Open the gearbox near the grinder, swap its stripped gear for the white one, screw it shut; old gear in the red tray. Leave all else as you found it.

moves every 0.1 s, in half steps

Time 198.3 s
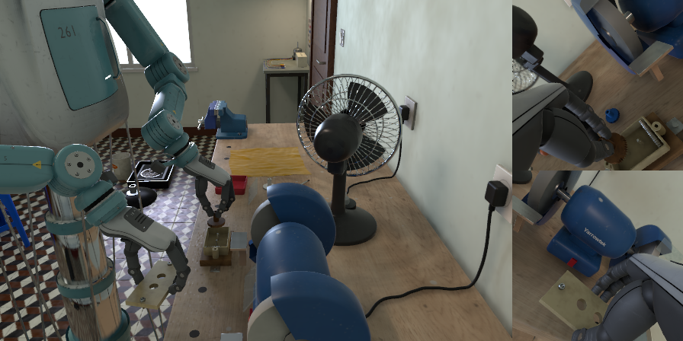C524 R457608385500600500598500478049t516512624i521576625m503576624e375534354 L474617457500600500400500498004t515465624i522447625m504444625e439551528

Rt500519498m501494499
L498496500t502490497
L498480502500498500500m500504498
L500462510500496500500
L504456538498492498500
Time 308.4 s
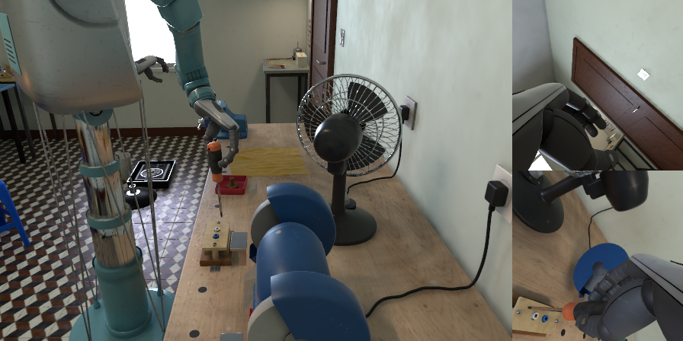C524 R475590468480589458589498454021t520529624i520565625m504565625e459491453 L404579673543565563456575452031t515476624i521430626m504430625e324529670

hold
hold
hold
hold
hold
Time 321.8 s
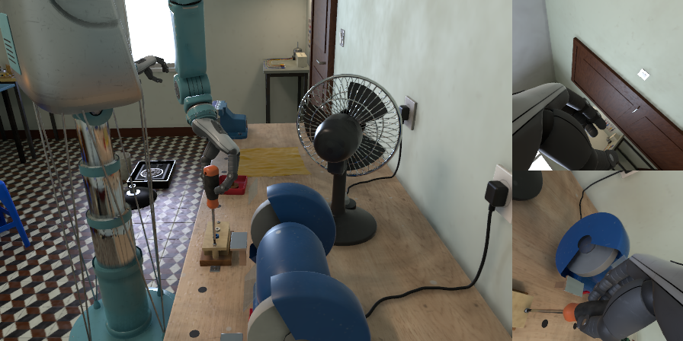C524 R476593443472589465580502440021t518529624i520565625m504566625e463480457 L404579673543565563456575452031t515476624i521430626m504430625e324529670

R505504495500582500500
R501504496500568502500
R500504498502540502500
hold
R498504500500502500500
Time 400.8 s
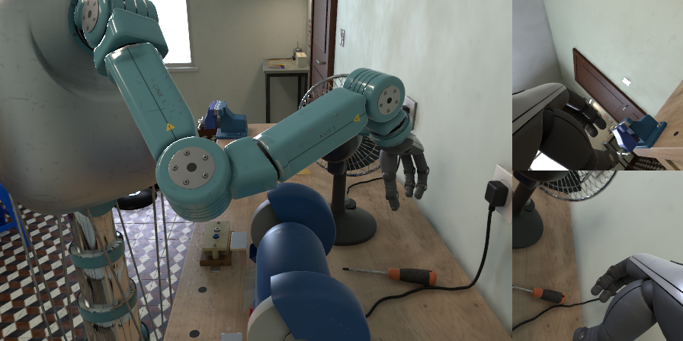C524 R562582408511598485572502569048t515515624i521578625m504578625e479557371 L419601579535565567462575447031t515476624i521430626m504430625e325563547

R485462489504514507500
R493480493
R498494498500502502500
hold
hold
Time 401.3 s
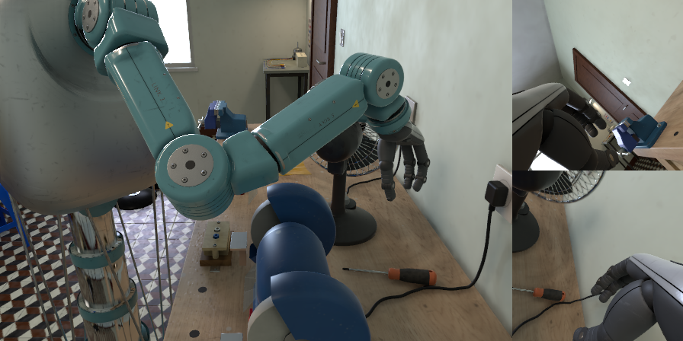C524 R560579407508599486576503565048t515515624i521578625m504578625e479555370 L419601579535565567462575447031t515476624i521430626m504430625e325563547

hold
hold
hold
hold
hold
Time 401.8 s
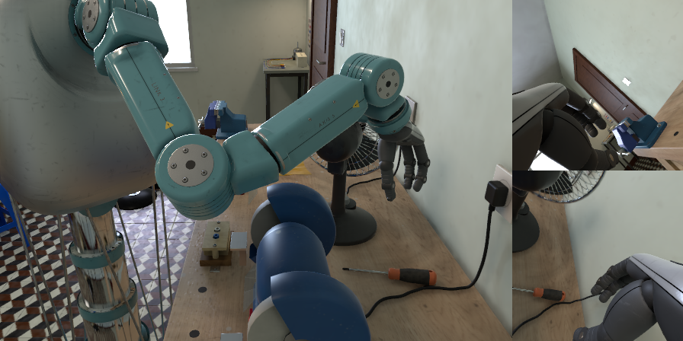C524 R560579407508599486576503565048t515515624i521578625m504578625e479555370 L419601579535565567462575447031t515476624i521430626m504430625e325563547

done
